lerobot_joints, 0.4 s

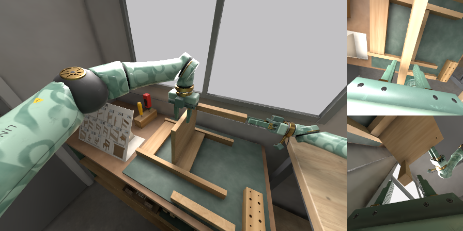R joints 83 52 -104 48 -7 88 64, 614 -338 260, 40 92 0, -83 36 43, 62. L joints 111 -1 -102 55 -107 108 -5, 561 -9 298, -1 1 -100, -42 -91 0, 44. Torso joints 327. Base. Head 3 36. Camera 158 5 609, 80 5 -59, 6 -100 0
{"right_j1.pos": 82.8, "right_j2.pos": 52.4, "right_j3.pos": -103.9, "right_j4.pos": 47.7, "right_j5.pos": -7.1, "right_j6.pos": 88.1, "right_j7.pos": 63.5, "right_grip.pos": 56, "left_j1.pos": 111.1, "left_j2.pos": -1.1, "left_j3.pos": -101.5, "left_j4.pos": 54.8, "left_j5.pos": -106.5, "left_j6.pos": 108.1, "left_j7.pos": -5.0, "left_grip.pos": 40, "t1.pos": 327.3, "forward.pos": 0.0, "left.pos": 0.0, "turn_left.pos": 0.0, "pan.pos": 3.4, "tilt.pos": 36.4}

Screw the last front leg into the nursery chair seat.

{"right_j1.pos": 82.2, "right_j2.pos": 53.9, "right_j3.pos": -103.9, "right_j4.pos": 45.3, "right_j5.pos": -9.5, "right_j6.pos": 93.2, "right_j7.pos": 61.9, "right_grip.pos": 56, "left_j1.pos": 115.2, "left_j2.pos": -2.1, "left_j3.pos": -101.8, "left_j4.pos": 51.8, "left_j5.pos": -105.1, "left_j6.pos": 112.4, "left_j7.pos": -9.1, "left_grip.pos": 40, "t1.pos": 327.3, "forward.pos": 0.0, "left.pos": 0.1, "turn_left.pos": 0.0, "pan.pos": 3.4, "tilt.pos": 36.4}
